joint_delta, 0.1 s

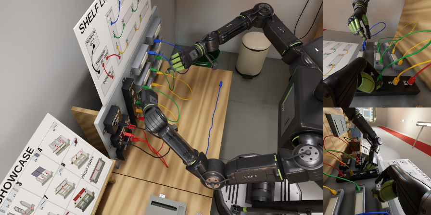R joints 108 52 -106 105 27 -1 25, 588 -81 275, 83 31 -46, -6 88 48, 8, tips 15 30 124, 15 62 125, 6 44 74, -10 41 67, -22 39 60. L joints 63 13 -18 73 67 -73 -79, 670 77 222, 71 -23 -67, 8 97 -25, 1, tips 17 -35 124, 16 -57 125, 7 -45 63, -10 -43 55, -22 -42 50. Torso joints 347. Base. Camera 365 675 1066, 20 -56 -80, -96 -28 -5

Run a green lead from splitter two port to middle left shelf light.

R499498499497500502500501t500500500i500501500m500500500r500500500l501500500 L507498502478510500480499t501479492i504522491m500500500r500500500l500500500 B500500500
